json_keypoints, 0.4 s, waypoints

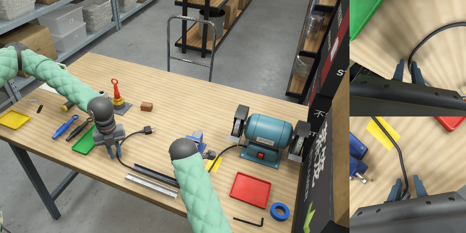R 740 10 18, 22 10 -97, 9 -99 -8, 32. L 539 249 18, 5 -20 -98, 97 -22 10, 19. Camera 437 -477 833, 33 67 -66, 90 -44 0
{"right": {"points": [713.9, -2.2, 134.5, 738.0, 35.6, 20.3, 742.6, -15.7, 16.0]}, "left": {"points": [532.3, 272.9, 135.4, 557.6, 245.0, 19.9, 520.1, 253.3, 16.1]}}

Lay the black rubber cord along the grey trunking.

{"right": {"points": [713.8, -2.9, 135.4, 736.4, 53.2, 22.9, 744.5, -33.7, 15.3]}, "left": {"points": [531.7, 272.1, 135.5, 581.7, 239.5, 22.5, 496.0, 258.9, 13.5]}}
